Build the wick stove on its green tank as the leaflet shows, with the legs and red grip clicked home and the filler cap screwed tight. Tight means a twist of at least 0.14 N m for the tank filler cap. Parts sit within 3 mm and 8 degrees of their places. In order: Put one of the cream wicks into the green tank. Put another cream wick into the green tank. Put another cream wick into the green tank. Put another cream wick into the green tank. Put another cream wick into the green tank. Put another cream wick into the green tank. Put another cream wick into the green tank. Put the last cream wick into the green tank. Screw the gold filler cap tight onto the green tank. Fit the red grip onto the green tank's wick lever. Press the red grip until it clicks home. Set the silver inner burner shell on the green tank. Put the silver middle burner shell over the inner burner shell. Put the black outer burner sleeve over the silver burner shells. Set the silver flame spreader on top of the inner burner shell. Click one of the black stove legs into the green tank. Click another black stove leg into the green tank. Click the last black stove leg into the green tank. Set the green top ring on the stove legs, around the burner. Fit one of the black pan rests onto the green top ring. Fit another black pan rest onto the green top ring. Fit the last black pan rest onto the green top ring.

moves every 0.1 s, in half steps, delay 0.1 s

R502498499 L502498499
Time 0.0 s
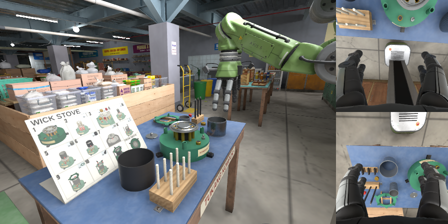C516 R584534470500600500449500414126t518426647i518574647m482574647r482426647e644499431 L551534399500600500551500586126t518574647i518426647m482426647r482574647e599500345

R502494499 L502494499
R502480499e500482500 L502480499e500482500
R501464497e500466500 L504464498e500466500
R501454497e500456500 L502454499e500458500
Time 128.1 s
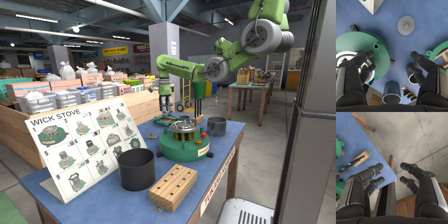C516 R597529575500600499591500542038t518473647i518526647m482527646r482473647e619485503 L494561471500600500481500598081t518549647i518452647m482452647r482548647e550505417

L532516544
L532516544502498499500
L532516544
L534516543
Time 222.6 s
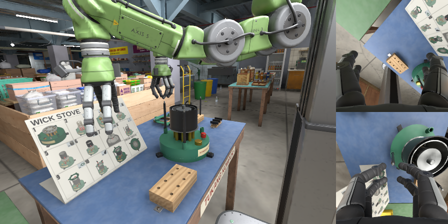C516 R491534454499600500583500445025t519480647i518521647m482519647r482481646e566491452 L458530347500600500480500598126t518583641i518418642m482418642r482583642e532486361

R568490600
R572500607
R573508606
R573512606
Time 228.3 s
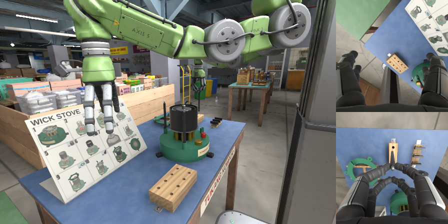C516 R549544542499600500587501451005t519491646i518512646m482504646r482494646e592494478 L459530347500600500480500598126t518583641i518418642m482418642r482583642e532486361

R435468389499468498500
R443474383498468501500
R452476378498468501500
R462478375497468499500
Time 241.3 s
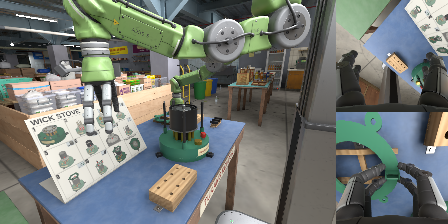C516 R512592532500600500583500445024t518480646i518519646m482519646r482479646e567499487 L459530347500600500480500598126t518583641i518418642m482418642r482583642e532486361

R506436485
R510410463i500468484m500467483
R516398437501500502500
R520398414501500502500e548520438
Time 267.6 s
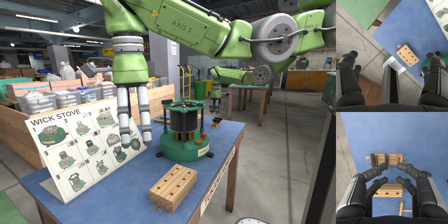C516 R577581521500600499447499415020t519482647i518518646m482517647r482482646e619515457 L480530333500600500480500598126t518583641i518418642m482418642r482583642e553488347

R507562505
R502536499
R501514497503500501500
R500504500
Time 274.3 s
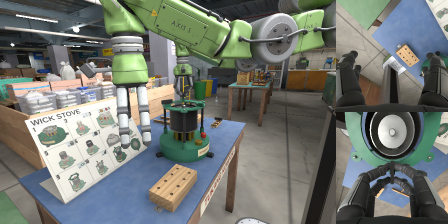C516 R517536461501600500400501503002t519492646i518510646m482509646r482491646e588498446 L480530333500600500480500598126t518583641i518418642m482418642r482583642e553488347

hold
hold
Rt500513494i500483492m500482492r500516492
Rt500504498i500494498m500494498r500506498
Rt500499500i500501500m500501500r500499500
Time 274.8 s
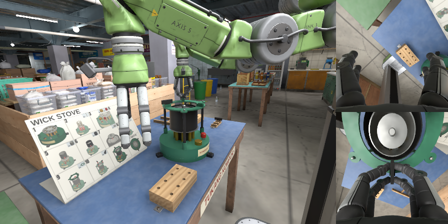C516 R517537461501600500400501503002t519492646i518511646m482509646r482491646e588499446 L480530333500600500480500598126t518583641i518418642m482418642r482583642e553488347

Rt500499500i500501500m500501500r500499500
Rt500499500i500502500m500502500r500499500
Rt500498500i500502500m500502500r500498500
Rt500493500i500505500m500505500r500495500
Rm500505500r500495500
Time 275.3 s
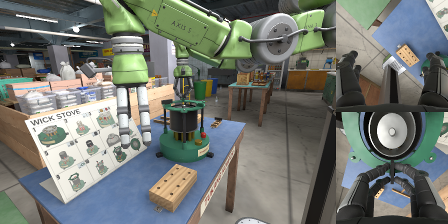C516 R517537462501600500400501503008t519490647i518513646m482512646r482488646e588499446 L480530333500600500480500598126t518583641i518418642m482418642r482583642e553488347

Ri500502500
hold
R504494500
R503472501
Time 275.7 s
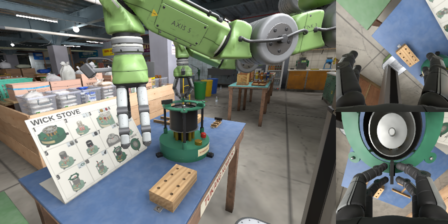C516 R517537461501600500400501503018t519483647i518517646m482517646r482483646e588498446 L480530333500600500480500598126t518583641i518418642m482418642r482583642e553488347

R504450503
R513446511500496500500
R528462523500490500500
R551492548500480500500
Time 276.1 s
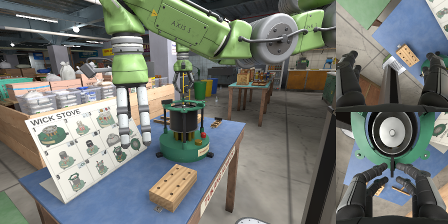C516 R517530462500600500400500502018t519483647i518517646m482517646r482483646e588494447 L480530333500600500480500598126t518583641i518418642m482418642r482583642e553488347

R569522569500472500500
R580544582500466500500
R582554585502466499500
R584562584501466497500
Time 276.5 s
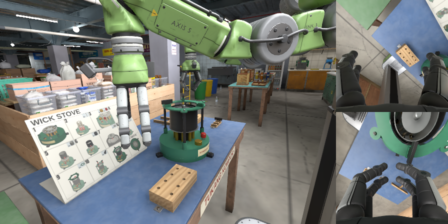C516 R532534477499600500402499481018t519483647i518517646m482517646r482483646e601498450 L480530333500600500480500598126t518583641i518418642m482418642r482583642e553488347

R581564583499466498500
R580566582500466500500
R580566582503466501500
R581566579502466499500
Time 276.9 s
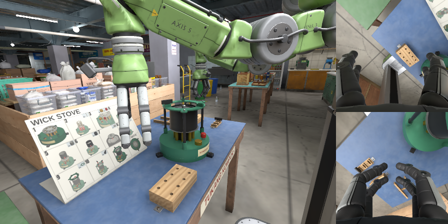C516 R548547494500600499410500457018t519483647i518517646m482517646r482483646e611504452 L480530333500600500480500598126t518583641i518418642m482418642r482583642e553488347

R581568579502468499500
R579570580502468499500
R579570580502468499500
R577572579503468501500
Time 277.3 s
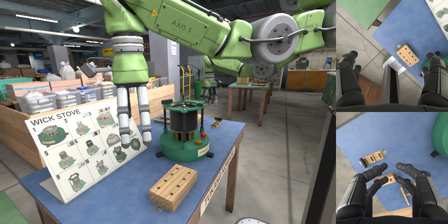C516 R563560509500600499421500439018t519483647i518517646m482517646r482483646e616508454 L480530333500600500480500598126t518583641i518418642m482418642r482583642e553488347

R576574577503468501500
R575578576502470499500
R569580569502472499500
R551580552503478501500
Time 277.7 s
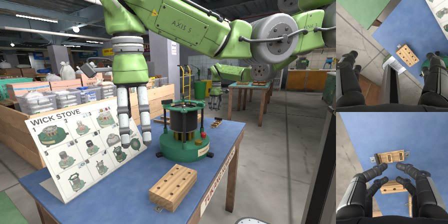C516 R579576525500600499436499423018t519483647i518517646m482517646r482483646e618510460 L480530333500600500480500598126t518583641i518418642m482418642r482583642e553488347

R531576531503486501500
R514562513
R506544503
R502524499
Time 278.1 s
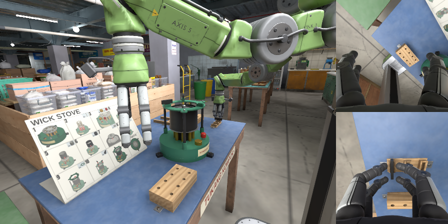C516 R586592533500600499446499416018t519483647i518517646m482517646r482483646e618512465 L480529333500600500480500598126t518583641i518418642m482418642r482583642e553488347

R499510498
hold
hold
hold
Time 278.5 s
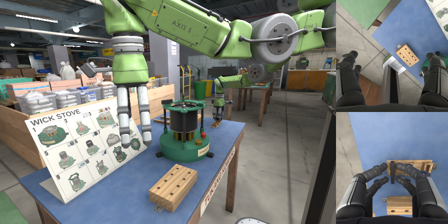C516 R586595533500600500446500416018t519483647i518517646m482517646r482483646e618513466 L480530333500600500480500598126t518583641i518418642m482418642r482583642e553488347

hold
hold
R501500497
R500500496
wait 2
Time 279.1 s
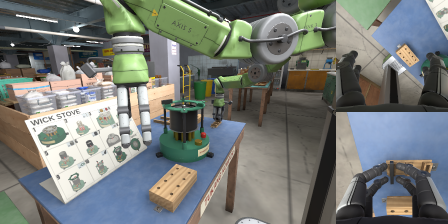C516 R586595533500600500446500416018t519483647i518517646m482517646r482483646e618513466 L480530333500600500480500598126t518583641i518418642m482418642r482583642e553488347

hold
Rt500505500i500496500m500496500r500504500
hold
Rt500505500i500496500m500496500r500504500
Rt500505500i500496500m500496500r500504500
Rt500505500i500496500m500496500r500504500
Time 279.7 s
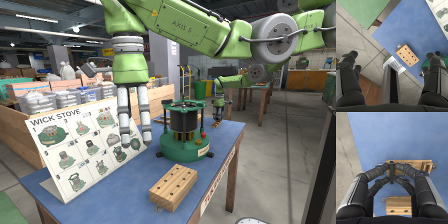C516 R586595533500600500446500416009t519488647i518513646m482513646r482487646e618513465 L480530333500600500480500598126t518583641i518418642m482418642r482583642e553488347

Rt500503500i500496500m500496500r500504500
Rt500499500i500501500m500500501r500505500
Rt500507497i500491496m500492496r500508496
Rt500514493i500482491m500483491r500516491
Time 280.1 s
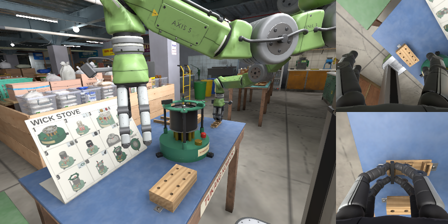C516 R586595533500600500446500416006t519490647i518512647m482511647r482489647e618513465 L480530333500600500480500598126t518583641i518418642m482418642r482583642e553488347

Rt500518490i500475487m500475486r500522487
R500484500t500517491m500477488
R500460500
R493440490500490500500r500521489
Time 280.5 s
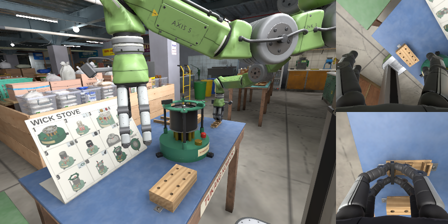C516 R586594533500600500445500416002t519492646i518510646m482509646r482491645e618513465 L480530333500600500480500598126t518583641i518418642m482418642r482583642e553488347

R479436473500474500500
R461434453500454500500
R444432435500436500500
R436430423500424500500
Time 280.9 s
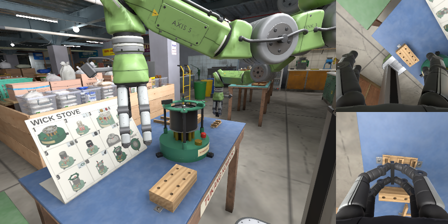C516 R581582528500600500461500408002t519492646i518510646m482509646r482491645e619511460 L480530333500600500480500598126t518583641i518418642m482418642r482583642e553488347

R436432419497420499500
R437432418497420499500
R441434416498422501500
R444436412498422501500
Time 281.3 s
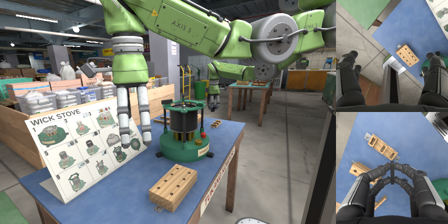C516 R567566509500600501521501402002t519492646i518510646m482509646r482491645e618507451 L480530333500600500480500598126t518583641i518418642m482418642r482583642e553488347

R445436411497420499500
R447436410497420499500
R449438409498420501500
R452438408498420501500
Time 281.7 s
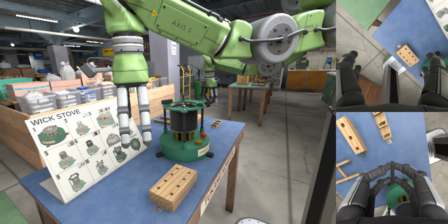C516 R557555494500600501565500424002t519492646i518510646m482509646r482491645e618503448 L480530333500600500480500598126t518583641i518418642m482418642r482583642e553488347

R454438407498420501500
R459438406497422499500
R460438405499422498500
R464438404500420500500
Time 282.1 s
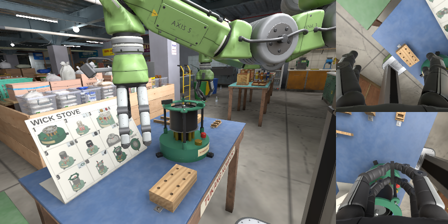C516 R547542474500600500595500470002t519492646i518510646m482509646r482491645e616497444 L480530333500600500480500598126t518583641i518418642m482418642r482583642e553488347

R466440403498420501500e478470485
R469442401497422499500e474480485
R471446400497422499500e469482485
R474454401498422501500e473476480 Le500500500
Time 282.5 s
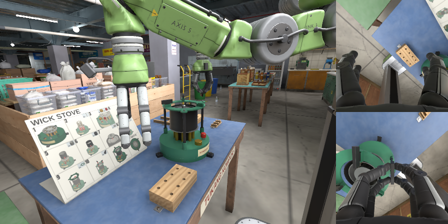C516 R539530454500600501597499526002t519492646i518510646m482509646r482491645e612490441 L480530333500600500480500598126t518583641i518418642m482418642r482583642e553488347

R476466401498422501500
R482488412497430499500e478490480
R486512428498444501500
R492534452498462501500
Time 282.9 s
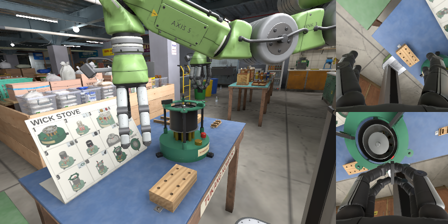C516 R534524432501600501565499576002t519492646i518510646m482509646r482491645e606487435 L480530333500600500480500598126t518583641i518418642m482418642r482583642e553488347

R499538478498482501500
R503534494498494501500
R503518501
hold
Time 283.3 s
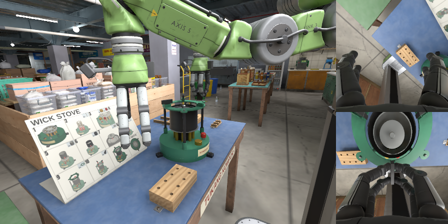C516 R533531427500600500555499583002t519492646i518510646m482509646r482491645e606491435 L480530333500600500480500598126t518583641i518418642m482418642r482583642e553488347

hold
hold
R503500501
hold
R503502501500498500500
